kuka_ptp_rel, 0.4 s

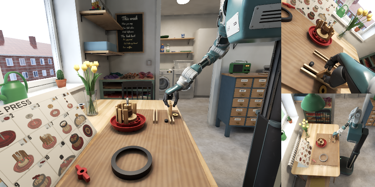R joints -13 66 -40 123 0 -41 63, 327 -222 855, 0 1 -100, 98 19 0, 19, tips 15 30 124, 24 64 125, 7 64 125, -10 40 66, -22 39 60. Torso joints 846. Base. Camera 254 612 1136, 31 -92 -24, -95 -31 -1

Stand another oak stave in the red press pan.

GRIP(6.6)
SET_thumb({thumb_x 0.1, thumb_y 5.0, thumb_z 0.0})
SET_index({index_x 0.1, index_y -6.3, index_z 0.1})
SET_middle({middle_x 0.0, middle_y -6.9, middle_z 0.1})
